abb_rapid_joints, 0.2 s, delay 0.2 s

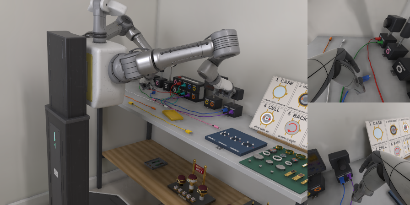R joints 102 78 -107 117 -133 52 -41, 646 -279 146, 40 42 -81, 72 -70 0, 22, tips 15 24 122, 17 77 124, 7 47 80, -11 44 71. L joints 100 49 -118 106 -114 83 20, 606 278 37, 59 4 -81, 22 -97 12, 6, tips 17 -35 122, 18 -67 123, 6 -47 80, -11 -44 71. Torso joints 636. Base. Camera -718 -1358 655, 60 73 -32, 78 -62 6
T_ROB_R: MoveAbsJ [101.7,78.2,-107.2,116.9,-133.0,52.0,-41.4], vmax, fine, tool0;
T_ROB_R: g_MoveTo 22.2;
T_ROB_R: Set_thumb [15.3,23.8,122.1];
T_ROB_R: Set_index [17.0,77.2,123.6];
T_ROB_R: Set_middle [7.1,47.2,80.0];
T_ROB_R: Set_ring [-10.8,43.7,71.1];
T_ROB_L: MoveAbsJ [100.1,48.8,-117.8,106.2,-113.8,82.9,19.6], vmax, fine, tool0;
T_ROB_L: g_MoveTo 5.9;
T_ROB_L: Set_thumb [17.1,-34.9,121.6];
T_ROB_L: Set_index [18.4,-67.2,123.1];
T_ROB_L: Set_middle [6.2,-46.9,79.5];
T_ROB_L: Set_ring [-10.7,-43.8,70.7];
Set_torso [635.6];
Set_base [0.0,0.0,0.0];

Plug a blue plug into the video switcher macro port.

T_ROB_R: g_MoveTo 21.8;
T_ROB_R: Set_thumb [15.4,23.7,122.1];
T_ROB_R: Set_middle [7.1,46.9,79.5];
T_ROB_R: Set_ring [-10.8,43.8,71.2];
T_ROB_L: MoveAbsJ [99.1,51.1,-116.8,104.5,-113.6,79.8,19.2], vmax, fine, tool0;
T_ROB_L: g_MoveTo 6.6;
T_ROB_L: Set_thumb [17.2,-34.3,121.8];
T_ROB_L: Set_index [18.5,-67.1,124.2];
T_ROB_L: Set_middle [5.9,-47.1,80.3];
T_ROB_L: Set_ring [-10.7,-43.5,71.3];
Set_base [0.0,0.1,0.0];
